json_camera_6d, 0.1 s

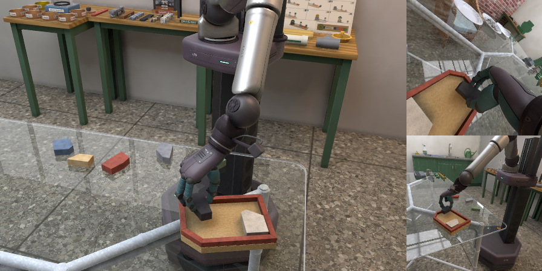R -9 155 888, -2 86 51, -89 22 -40, 32, tips 15 21 124, 24 67 126, 6 68 126, -10 42 56, -22 42 51. Base. Camera 659, 2 -86 -51
{"arm": {"position": [-0.009, 0.155, 0.888], "rotation": [0.456, 0.457, -0.764, -0.890, 0.218, -0.401], "gripper": 0.032, "thumb": [0.015, 0.021, 0.124], "index": [0.024, 0.067, 0.126], "middle": [0.006, 0.068, 0.126], "ring": [-0.010, 0.042, 0.056], "little": [-0.022, 0.042, 0.051]}, "base": [0.000, 0.000, 0.000]}

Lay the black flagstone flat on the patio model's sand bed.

{"arm": {"position": [0.026, 0.169, 0.863], "rotation": [0.326, 0.485, -0.812, -0.945, 0.151, -0.290], "gripper": 0.017, "thumb": [0.017, 0.039, 0.120], "index": [0.023, 0.059, 0.124], "middle": [0.006, 0.059, 0.122], "ring": [-0.010, 0.042, 0.056], "little": [-0.021, 0.042, 0.051]}, "base": [0.000, 0.000, 0.000]}
